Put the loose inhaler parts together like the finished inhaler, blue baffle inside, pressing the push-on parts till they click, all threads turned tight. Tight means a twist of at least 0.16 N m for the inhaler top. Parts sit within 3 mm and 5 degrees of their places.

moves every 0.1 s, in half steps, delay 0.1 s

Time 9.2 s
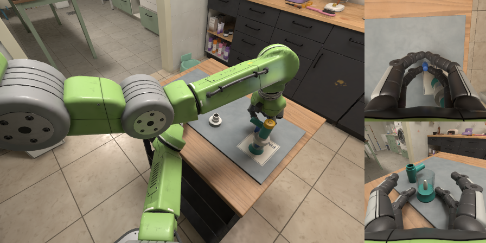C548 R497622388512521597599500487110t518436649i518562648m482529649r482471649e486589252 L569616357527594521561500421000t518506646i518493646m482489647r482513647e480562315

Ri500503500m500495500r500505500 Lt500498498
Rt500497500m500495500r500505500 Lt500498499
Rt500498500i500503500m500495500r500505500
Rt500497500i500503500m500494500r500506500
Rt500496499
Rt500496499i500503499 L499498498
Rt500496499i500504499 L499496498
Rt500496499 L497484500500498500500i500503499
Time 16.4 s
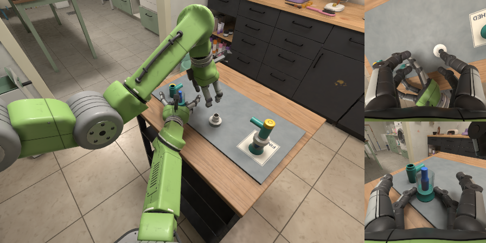C548 R497622388512521597599500487126t518425647i518572647m482526650r482473650e486589252 L524604370517598514529509405059t518537647i518463647m482462646r482537646e456570318

L545538467478528531500
L526542478482516523500
L509536488490508513500
L501524494
L498516497
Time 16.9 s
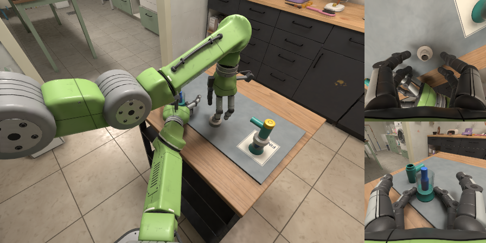C548 R497622388512521597599500487126t518425647i518572647m482526650r482473650e486589252 L530614365499600500514500401059t518537647i518463647m482462646r482537646e467565323

L499508498
L499504498
hold
L499500498500500500500
hold
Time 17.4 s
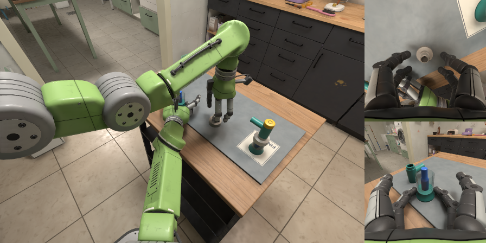C548 R497622388512521597599500487126t518425647i518572647m482526650r482473650e486589252 L530616365500600500514500401059t518537647i518463647m482462646r482537646e467565322

hold
L499510498t500497500i500503500m500503500r500497500
L497526500t500495500i500505500m500505500r500495500
L497538500t500495500i500505500
L498540501t500495500i500505500m500505500r500495500
L499536498t500495500i500505500m500505500r500495500
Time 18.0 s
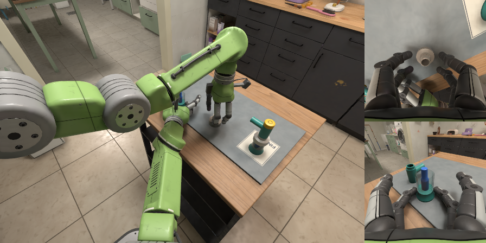C548 R497622388512521597599500487126t518425647i518572647m482526650r482473650e486589252 L530622365499600500514500401050t518533647i518467647m482467646r482533646e466568322

L499526498t500495500i500506500m500505500r500495500
L500516497t500495500i500506500m500505500r500495500
L499508496t500495500i500506500m500505500r500495500
Lt500495500i500506500m500505500r500495500
L499498498t500495500i500506500m500505500r500495500
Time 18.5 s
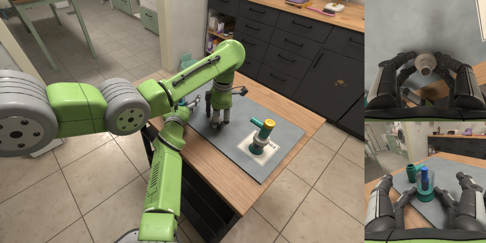C548 R497622388512521597599500487126t518425647i518572647m482526650r482473650e486589252 L530627365500600500514500401033t518525647i518475647m482474646r482526646e466569322

Lt500495500i500506500m500505500r500495500
Lt500499500i500503499m500501500r500499500
L499494498t500484494i500523491m500522492r500479492
L499476498t500470485i500542476m500540478r500460478
L497450500502494499500t500461476i500551463m500550465r500449465
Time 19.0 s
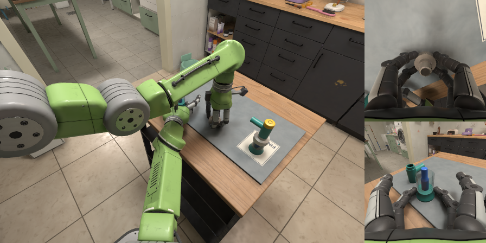C548 R497622388512521597599500487126t518425647i518572647m482526650r482473650e486589252 L529626366500600500514500401026t519521647i518479647m482478646r482522646e466569322

L485418506500476500500t499463477i500550464m500549466
L470398517500458500500t498467480i500548466
L453402530500442500500t498468481r500451467e485460516
L437422539498430501500e476458518
L426442547498424501500e466446518
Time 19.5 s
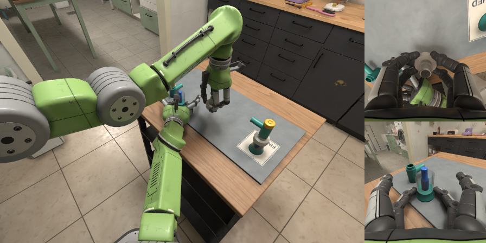C548 R497622388512521597599500487126t518425647i518572647m482526650r482473650e486589252 L522605371501600501546500411019t521517644i518481645m482479645r482522645e462560324

L418462553498424501500e459440515
L410484557498428501500e456450515
L410502557498436501500e458466514
L430528544500454503500e471492511
L457548527501472502500
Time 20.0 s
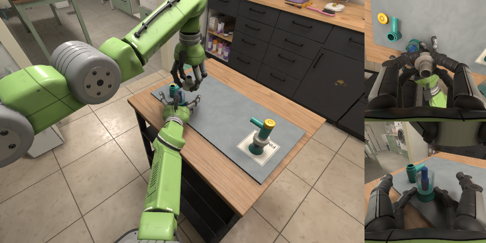C548 R497622388512521597599500487126t518425647i518572647m482526650r482473650e486588252 L500600386501600500590499456019t521517644i518481645m482479645r482522645e451550328

L483548510501488502500
L496534501
L500520497
L499510496502500499500t497469482i501548467m501548467r501450467
L499504496i501548467m501548467r501450467
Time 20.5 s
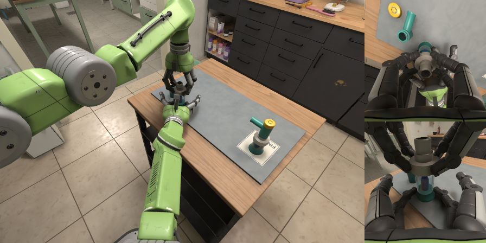C548 R497622388512521597599500487126t518425647i518572647m482526650r482473650e486588252 L497609388500600500593500463019t521517644i518481645m482479645r482522645e449554328

L499500498i501548467m501548467r501450467
Li501548467m501548467r501450467
Li501548467m501548467r501450466
Li501548467m501548467r501450466
Li502548467m502548467r502450466
Li502548467m502548467r502450466
Li502548467m502548467r502450466
L500500497500496500500t497469482i502548467m502548467r502450466
L500502500498482501500i502548467m502549467r502450466
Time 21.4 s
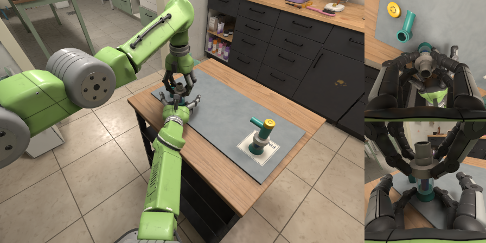C548 R497622388512521597599500487126t518425647i518572647m482526650r482473650e486588252 L497610388500600500593500464019t520517644i518481645m482479645r482522645e449555327

L501506504495466504500i502548467m502549467r502450466
L501506504497470502500i502548467m502549467r502450466
L500506503498482501500i502548467m502549467r502450466
L499506498i502548467m502549467r502450466
L500504497i502548467m502549467r502450466
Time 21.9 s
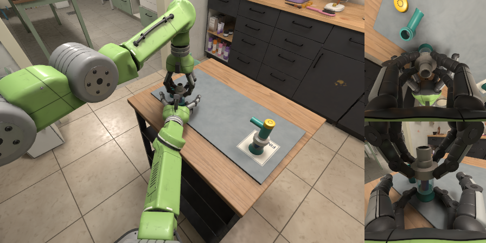C548 R497622388512521597599500487126t518425647i518572647m482526650r482473650e486588252 L497612390499600497599501483019t520517644i518481645m482479645r482522645e451553330

L500506497i502548467m502549467r502450466
L500508497i502548467m502549467r502450466
Li502548467m502549466r502450465
Li502548467m502549466r502450465
Li503548467m502549466r502450465
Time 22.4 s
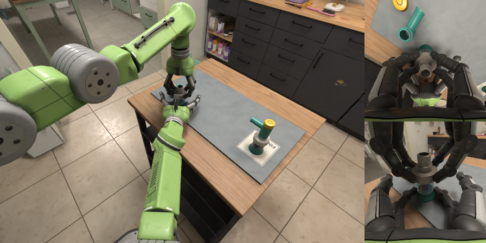C548 R497622388512521597599500487126t518425647i518572647m482526650r482473650e486588252 L497614389499600497599501483019t520517644i518481645m482479645r482522645e451554330

Li503548467m503549467r503450466
L499500498500502500500i503548467m503549467r503450466
L499504498500518500500i503548467m503549466r503450465
L500506497500542500500i503548467m503549466r503450465
L502504496500572500500t496469482i503548467m503549466r503450465
L502504496501598502500i503548467m503548467r503450466e504524499
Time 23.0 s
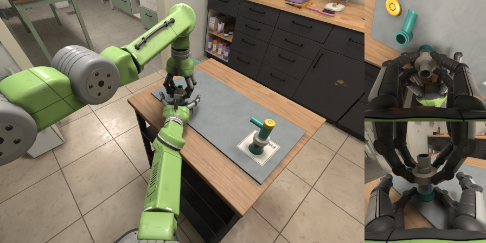C548 R497622388512521597599500487126t518425647i518572647m482526650r482473650e486588252 L497614390498600498590501456019t520517644i518481645m482479645r482522645e451555330

L501504494500610500500i503548467m503548467r503450466
L501504494500612500500i503548467m503549467r503450465
L501504494500612500500t497469483i503548467m503549467r503450465
L500504493500610500500i503547467m503549467r503450465
L500504493501610502500i503547467m503549467r503450465e499528496
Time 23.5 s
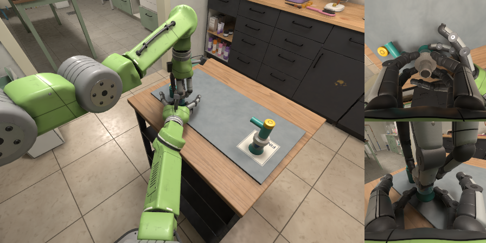C548 R497622388512521597599500487126t518425647i518572647m482526650r482473650e486588252 L497615389498600501511501401019t520517645i518482645m482479645r482522645e451560329

L500504493501612502500i503547467m503549466r503450465
L500504493498612501500i503547467m503549466r503450465
L498504494498612501500i503547467m503549466r503450465
L498504494501612502500i503547467m503549466r503450465
L497504492501612502500i503547467m503549466r503450465
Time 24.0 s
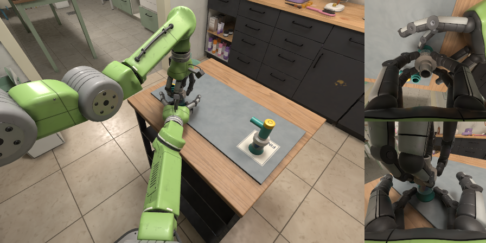C548 R497622388512521597599500487126t518425647i518572647m482526650r482473650e486588252 L497615389499600503422501438019t520517645i518482645m482479645r482522645e450566328

L497504492500610500500i503547467m503549466r503450465e497526500
L496504495500610500500i504547467m503549466r503450465
L498504497500612500500i504547468m504549467r503450465
L496504495500612503500i504547468m504549467r503450465
L496504495501612502500i504547468m504549467r504450465
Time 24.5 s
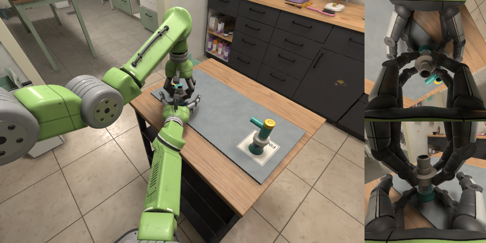C548 R497622388512521597599500487126t518425647i518572647m482526650r482473650e486588252 L497615388502600503405501533019t520517645i518482645m482479645r482522645e450571328

L496504498500612500500i504547468m504549467r504450465
L496504498500612500500i504547468m504549467r504450465
L496504498500612500500i504547468m504549467r504450465
L499504498501612502500i504547468m504549467r504450465e504516509
L499504498501612502500i504547468m504549467r504450465
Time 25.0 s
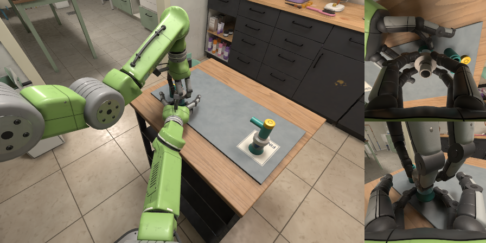C548 R497622388512521597599500487126t518425647i518572647m482526650r482473650e486588252 L497615389503600500477500597019t520517645i518482645m482479645r482522645e450573329

L499504498500612500500i504547468m504549467r504450465
L499504498500610500500i504547468m504549467r504450465
L499504498500610500500i504547468m504549467r504450465
L499504498500608500500i504547468m504549467r504450465
L499502498500592500500i504547467m504549466r504450464
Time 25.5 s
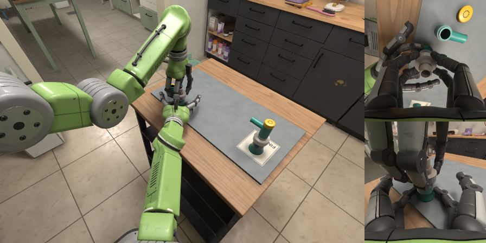C548 R497622388512521597599500487126t518425647i518572647m482526650r482473650e486589252 L496615389502600498570500572019t520517645i518482645m482479645r482522645e451575332

L500500497500570500500i504547467m504549466r504450464
L500500497501540502500i504547468m504549466r504450464
Li504547468m504549466r504450464
L499500496500502500500i504547468m504549466r504450464
Li504547468m504549466r504450464
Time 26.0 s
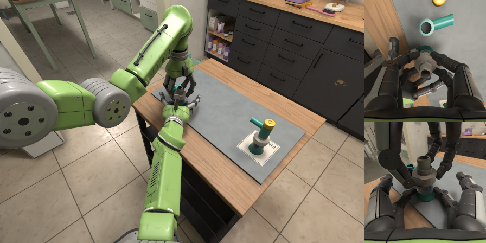C548 R497622388512521597599500487126t518425647i518572647m482526650r482473650e486589252 L497615389501600498589501546019t520517645i518482645m482479645r482522645e452575332

Lt498476488i503538478m502540477r502459476
Lt499491497i502515495m502515495r502484495
Lt500501500i500500501m500500501r500500501
Li500499500m500499500r500501500
Lt499501500i500499500m500499500r500501500
Lt499502499i500499499m500499499r500501499
Lt499506500i500493500m500495500r500504500
Lt499512501i500489500m500491500r500508500
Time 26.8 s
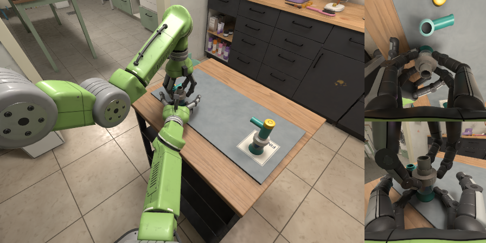C548 R497622388512521597599500487126t518425647i518572647m482526650r482473650e486589252 L497615390501600497589501546028t520522645i518477646m482475646r482526646e452575332

Lt498513502m500491501r500509501
Lt499508501i500495500m500496500r500504500
L499496498500496500500t500501500r500500501
L499496498500470500500t500498500m500501500r500498500
L499496496500438500500
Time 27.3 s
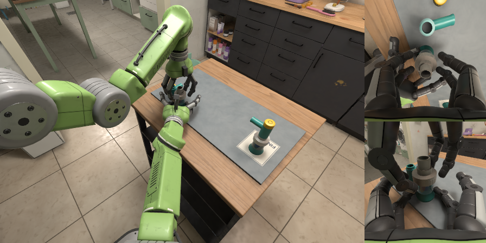C548 R497622388512521597599500487126t518425647i518572647m482526650r482473650e486589252 L496615389501600497585501553048t519532646i518469646m482468646r482532647e452575332

L498498494500414500500i500500501
L498498494500400500500
L499498496500394500500e496502495
L499498496500392500500
L499498496500392500500
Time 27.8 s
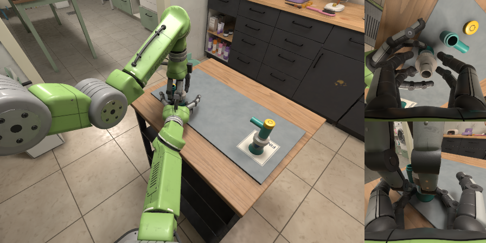C548 R497622388512521597599500487126t518425647i518572647m482526650r482473650e486589252 L496615389503600499512501599047t518531646i518468647m482469646r482532647e450574330

L501498494500394500500
L501498494500406500500
L501498494500422500500
L500498497500454500500
hold
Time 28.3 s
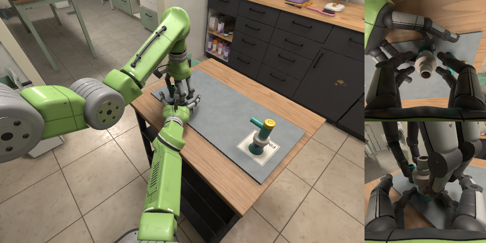C548 R497622388512521597599500487126t518425647i518572647m482526650r482473650e486589252 L497615388503600501441501580047t518531646i518468647m482469646r482532647e449572328

L499498498500498500500
hold
Lt500498500i500503500m500502500r500497500
Lt500496500i500506500m500504500r500495500
Lt500496500m500504500r500495500
Lt500496500i500506500m500504500r500495500
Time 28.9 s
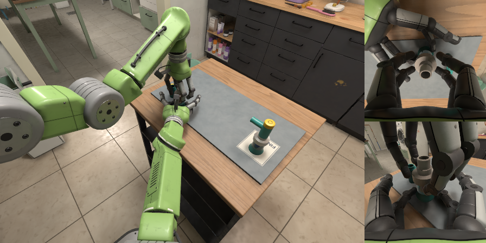C548 R497622388512521597599500487126t518425647i518572647m482526650r482473650e486589252 L496615388503600501440501580039t518528646i518473647m482472646r482528647e449572328

Lt500496500i500506500m500504500r500495500
Lt500496501i500506500m500504501r500500499
Lt500496501i500506500m500504501r500501500
Lt500495500i500506500m500499500
Lt500494500i500506500
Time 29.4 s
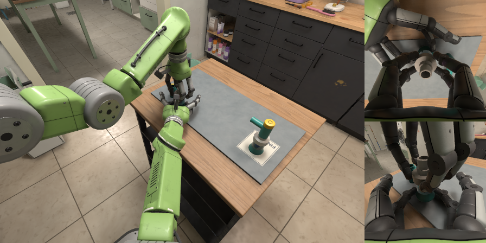C548 R497622388512521597599500487126t518425647i518572647m482526650r482473650e486589252 L497615388503600501440501580025t518522647i518481647m482475647r482528647e449572328

Lt500492497i500510496m500512496r500490497
Lt500481492i500527487m500530489r500472490
Lt500475488i500535480m500537483r500464484
L500498497502502499500t500473486i500538477m500539480r500461481
L500500497502516499500i500536478r500461481
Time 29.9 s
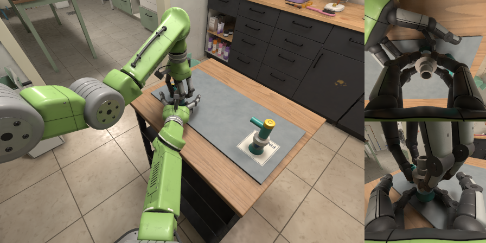C548 R497622388512521597599500487126t518425647i518572647m482526650r482473650e486589252 L497616389503600501440501580017t519517646i518485646m482478646r482525646e449572328

L499504498500536500500t499475487
L499508498500564500500i500537477m500539479r500460480
L499512498500584500500t498473486i500539475m500542477r500457478
L499514498501594502500t498470483i500543470m500546472r500453473
L500514500500596503500t498467480i500546466m500549468r500450469
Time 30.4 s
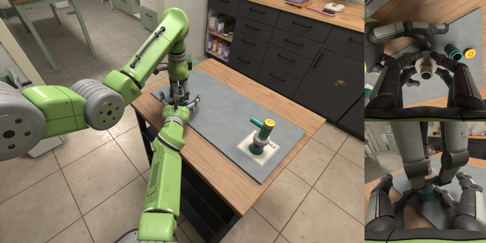C548 R497622388512521597599500487126t518425647i518572647m482526650r482474650e486589252 L496616389504600500495500600015t520516645i518485645m482479645r482525646e450574329

L502514499500596503500i500547465m500549467r500449467
L500514497498598501500m500548468
Rt500496498i500502499 L498512494498598501500
L498512494498594501500i500543468r501449468
Rt500497499i500502500m500495499r500503500 L498512491500580503500t498470482i501539471m501548468
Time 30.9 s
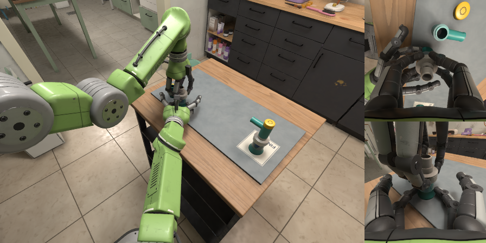C548 R498622387513521597599500487126t518422645i518573646m482528650r482476650e486589252 L497616390502600498572499569006t520513644i518491643m482480645r482527645e451574332

Rr500502500 L498510491500562503500
L496506491498536504500
L494502492
L495498494498504501500
L498496494t497472483i501539472m501549467r501448468
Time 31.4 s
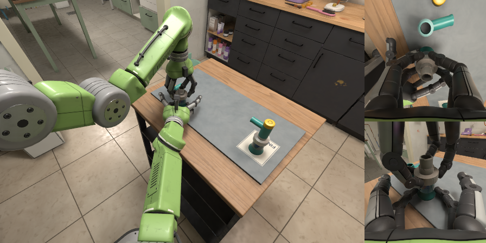C548 R497622387513521597599500487126t518421645i518574647m482528650r482475650e486589252 L497616390501600498589500546006t520513644i518491643m482479645r482527646e451575332

Rt500501500 L498496494
Rm500495499
Rr500504499 Li501539472m501549466r501448467
Rm500496500 Li501539472m501550465r501448467
Rm500497500 Lt498478489i501531481m501541477r501458479
Lt499492497i500512495m500516495r500484496
Lt500501500i500500501m500500501r500500501
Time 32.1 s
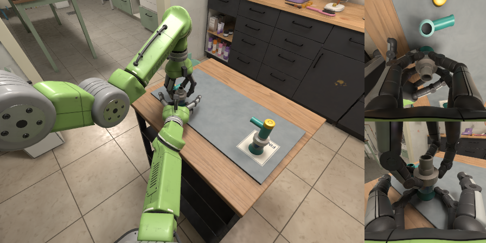C548 R497622388512521597599500487126t518422645i518574647m482528650r482475650e486589252 L496616390501600498589500546007t520513644i518490644m482479646r482527646e451575332

Li500499500m500499500r500501500
Lt500501499i500499499m500499499r500501499
Lt500501499i500499499m500499499r500500499
Lt499507500i500493500m500495499r500504499
Lt499517502i500478502m500488500r500511500
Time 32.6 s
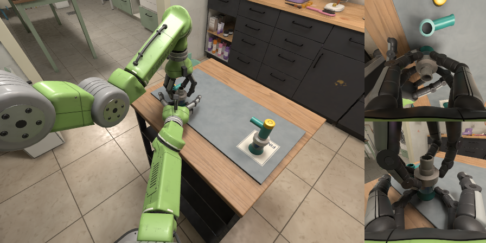C548 R497622387512521597599500487126t518422645i518574647m482528650r482475650e486589252 L496616390501600497589500546012t520516643i518488644m482476646r482530646e451574332

Lt498521502i500474502m500488500r500512500
Lt498517502i500480502m500494501r500506501
Lt499505501i500494501r500500501
Lt500498501i500501501r500496501
Lt500496500i500503500m500501500r500495500
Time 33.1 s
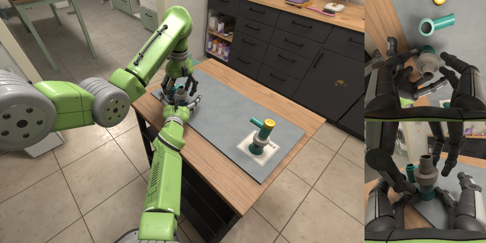C548 R497622388512521597599500487126t518422645i518574647m482528650r482475650e486589252 L497616389501600497589501546058t518537646i518463646m482465647r482540647e451574332

Lr500495500
L500494497t500499500
L500476497
L499454498502496499500
L496438501503468490500e492468499
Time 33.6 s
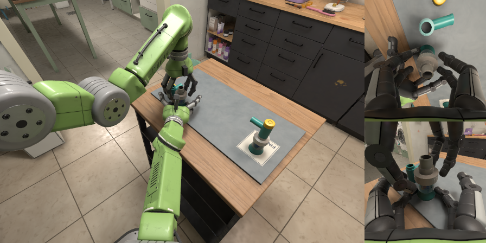C548 R497622388512521597599500487126t518422645i518574647m482528650r482475650e486589252 L497613390501600497589500546053t518534646i518465646m482466647r482534647e452572332

L494434505504438482500e477462489
L491446514504418475500e468474487
L488464524502410469500
L487482532495408464500
L486496535491410462500
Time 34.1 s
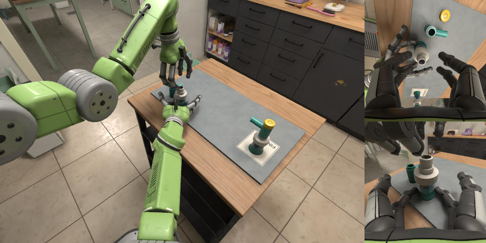C548 R497622388512521597599500487126t518422645i518574647m482528650r482475650e486588252 L495600394521598507542485589053t518534647i518465646m482466647r482534647e444569329

L486506538486412461500
L485514536483418460500
L487520530485434466500
L489526523488454474500
L494528512494474485500
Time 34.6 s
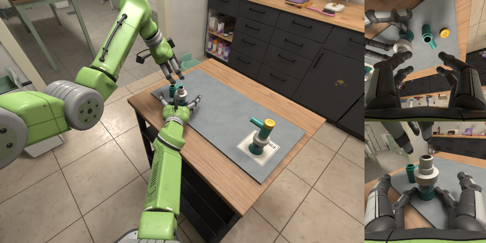C548 R497622388512521597599500487126t518422645i518574647m482528650r482475650e486588252 L492603404543588517469497595053t518534647i518465646m482466647r482534647e436574326

L498526504498488494500
L500518497
L502510496
hold
hold
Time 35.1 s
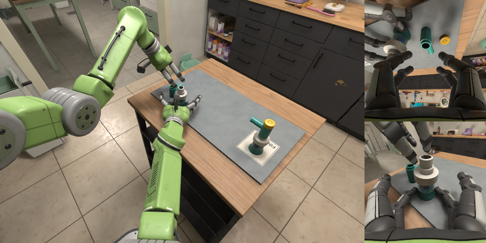C548 R497622388512521597599500487126t518422645i518574647m482528650r482475650e486588252 L492608406546587519461500592053t518534647i518465646m482466647r482534647e435576325

L498498497
hold
hold
hold
L500510497t500495500i500505500m500505500r500494500
L500522497
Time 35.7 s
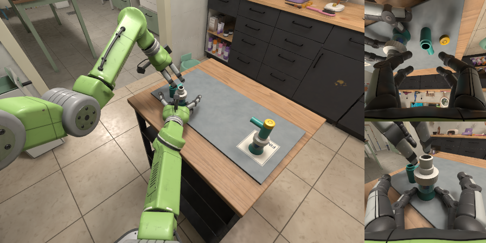C548 R497622388512521597599500487126t518422645i518574647m482528650r482475650e486588252 L492609406546587519461500592052t518534647i518466646m482466647r482534647e435576325

L500530497t500495500i500505500m500505500r500494500
L500532497t500495500i500505500m500505500r500494500
L499530496t500495500i500505500m500505500r500494500
L499522496t500495500i500505500m500505500r500494500
L500512497t500495500i500505500m500505500r500494500
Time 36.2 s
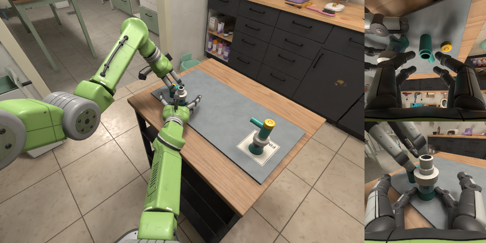C548 R497622388512521597599500487126t518422645i518574647m482528650r482475650e486588252 L492617405546587519462500592036t518525647i518474646m482474647r482525647e434578323

L499506498t500495500i500505500m500505500r500494500
Lt500495500i500505500m500505500r500494500
Lt500495500i500505500m500505500r500494500
Lt501500500i500499500m500505500r500494500
Lt500501500m500505500r500494500
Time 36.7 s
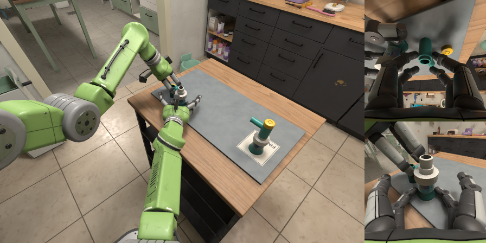C548 R497622388512521597599500487126t518422645i518574647m482528650r482475650e486588252 L492618406546587519462500592025t518519647i518478647m482481647r482516647e434578323

Lm500505500r500494500
Li500501500m500505500r500494500
Lm500505500r500494500
Lm500505500r500494500
Lm500505500
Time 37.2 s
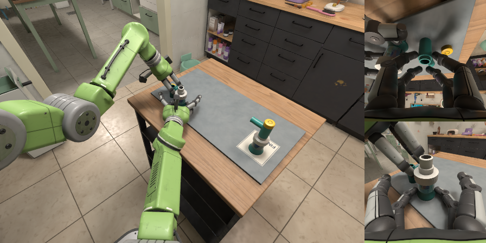C548 R497622388512521597599500487126t518422645i518574647m482528650r482475650e486588252 L492618406546587519462500592027t518521647i518478647m482488647r482507647e434579323

Lm500505500
Lm500506500r500499499
Lt500491497i500512496m500512495r500488494
Lt500476489i500533484m500531480r500468478
Lt500464479i500547469m500544462r500453459
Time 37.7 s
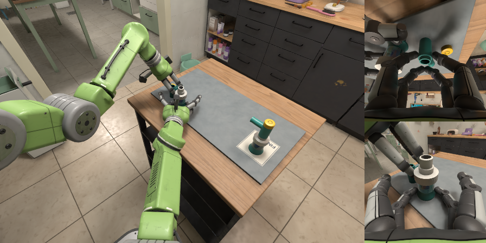C548 R497622388512521597599500487126t518422645i518574647m482528650r482475650e486588252 L492618406546587519462500592023t518519646i518480646m482493647r482505647e434579323

L500494497t500463477i500550465m500546458r500452455
L500474497500498500500m500545459
L501450494500492500500
L506416488498476501500
L512392479498458501500
